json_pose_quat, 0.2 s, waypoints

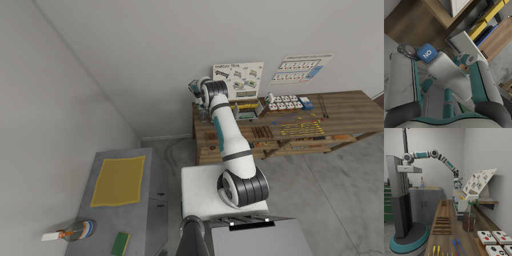R 750 9 218, 6 -36 -93, -99 10 -11, 51, tips 0 -54 146, 27 -8 147, 16 22 145, -11 16 145, -18 -6 145. Base. Head -5 58. Camera 13 182 1066, 52 -5 -85, -9 -100 0
{"arm": {"position": [0.750, 0.009, 0.218], "rotation": [0.098, 0.652, -0.735, 0.160], "gripper": 0.051, "thumb": [0.000, -0.054, 0.146], "index": [0.027, -0.008, 0.147], "middle": [0.016, 0.022, 0.145], "ring": [-0.011, 0.016, 0.145], "little": [-0.018, -0.006, 0.145]}, "base": [0.000, 0.000, 0.000], "head": [-0.088, 1.016]}

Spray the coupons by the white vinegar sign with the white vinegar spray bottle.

{"arm": {"position": [0.750, 0.011, 0.209], "rotation": [0.095, 0.651, -0.735, 0.164], "gripper": 0.036, "thumb": [0.000, -0.046, 0.145], "index": [0.010, -0.005, 0.139], "middle": [0.017, 0.017, 0.143], "ring": [-0.010, 0.012, 0.144], "little": [-0.013, -0.006, 0.143]}}
